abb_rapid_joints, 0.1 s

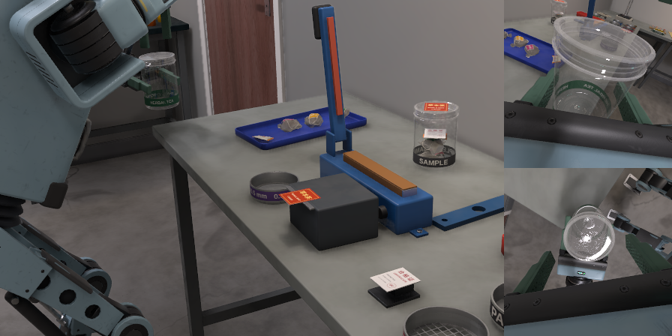R joints 145 -4 -93 97 -64 83 150, 347 108 242, -1 0 -100, -78 -62 1, 104. L joints 79 75 -85 140 -26 7 -98, 345 103 130, 25 -95 -21, -97 -26 1, 81. Torso joints 381. Base. Camera -282 -1368 527, 47 80 -37, 85 -53 -6
T_ROB_R: MoveAbsJ [144.9,-3.9,-92.6,96.8,-64.2,82.9,150.0], vmax, fine, tool0;
T_ROB_R: g_MoveTo 104.0;
T_ROB_L: MoveAbsJ [78.9,74.6,-84.5,139.6,-26.1,6.9,-97.5], vmax, fine, tool0;
T_ROB_L: g_MoveTo 80.8;
Set_torso [380.6];
Set_base [0.0,0.0,0.0];

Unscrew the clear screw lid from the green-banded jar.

T_ROB_R: MoveAbsJ [144.9,-3.7,-92.6,96.9,-64.2,82.9,150.0], vmax, fine, tool0;
T_ROB_L: MoveAbsJ [79.2,74.5,-84.8,139.6,-26.2,6.8,-97.4], vmax, fine, tool0;
T_ROB_L: g_MoveTo 75.0;
Set_base [-3.5,22.3,0.5];
